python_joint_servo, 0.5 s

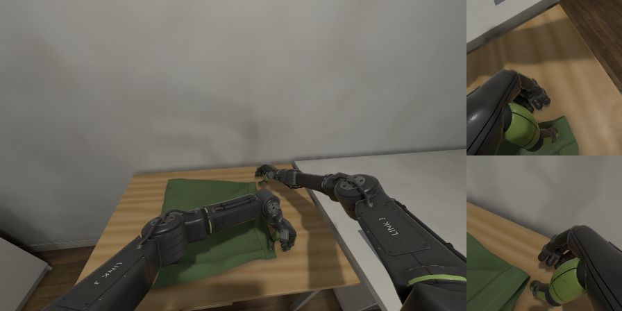R joints 74 25 -125 40 -140 -14 -88, 700 -211 823, 22 42 -88, 96 8 28, 30, tips 15 24 124, 21 70 125, 4 70 125, -13 70 122, -27 72 109. L joints 60 -14 -87 57 77 -64 -15, 357 -205 817, -22 23 -95, -4 97 25, 36, tips 15 -21 125, 21 -72 125, 4 -72 125, -12 -73 122, -27 -75 110. Torso joints 467. Base. Head -6 38. Camera 111 -12 1449, 79 -8 -61, -11 -99 0
right.servo_j([1.293, 0.441, -2.180, 0.696, -2.442, -0.247, -1.530])
right.gripper.move(0.030)
right.move_thumb(0.015, 0.024, 0.124)
right.move_index(0.021, 0.070, 0.125)
right.move_middle(0.004, 0.070, 0.125)
right.move_ring(-0.013, 0.070, 0.122)
right.move_little(-0.027, 0.072, 0.109)
left.servo_j([1.040, -0.240, -1.512, 1.000, 1.337, -1.116, -0.263])
left.gripper.move(0.036)
left.move_thumb(0.015, -0.021, 0.125)
left.move_index(0.021, -0.072, 0.125)
left.move_middle(0.004, -0.072, 0.125)
left.move_ring(-0.012, -0.073, 0.122)
left.move_little(-0.027, -0.075, 0.110)
torso.move(0.467)
base.move(0.000, 0.000, 0.000)
head.move(-0.107, 0.655)

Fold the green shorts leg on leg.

right.servo_j([1.435, 0.575, -2.164, 0.987, -2.478, -0.022, -1.612])
right.gripper.move(0.040)
right.move_thumb(0.015, 0.019, 0.124)
right.move_index(0.021, 0.074, 0.125)
right.move_middle(0.004, 0.074, 0.125)
right.move_ring(-0.013, 0.075, 0.122)
right.move_little(-0.027, 0.077, 0.109)
left.servo_j([1.064, -0.114, -1.497, 1.243, 1.306, -0.969, -0.093])
left.gripper.move(0.040)
left.move_thumb(0.015, -0.019, 0.125)
left.move_index(0.021, -0.073, 0.125)
left.move_middle(0.004, -0.073, 0.125)
left.move_ring(-0.013, -0.075, 0.122)
left.move_little(-0.027, -0.077, 0.110)
